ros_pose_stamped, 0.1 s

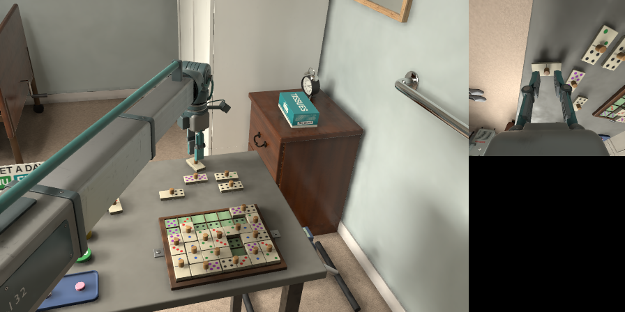R 549 -776 849, 0 0 -100, -99 16 0, 26. Base. Camera -230 -140 1485, 59 -60 -54, -69 -72 4
pose: {position: {x: 0.5486, y: -0.7758, z: 0.8486}, orientation: {x: 0.647, y: -0.763, z: 0.000, w: 0.001}}
gripper: {position: 0.0257}
base: {forward: 0.0000, left: 0.0000, turn_left: 0.000}

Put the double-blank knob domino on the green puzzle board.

pose: {position: {x: 0.5485, y: -0.7758, z: 0.8406}, orientation: {x: 0.647, y: -0.763, z: 0.000, w: 0.001}}
base: {forward: 0.0001, left: 0.0001, turn_left: 0.000}
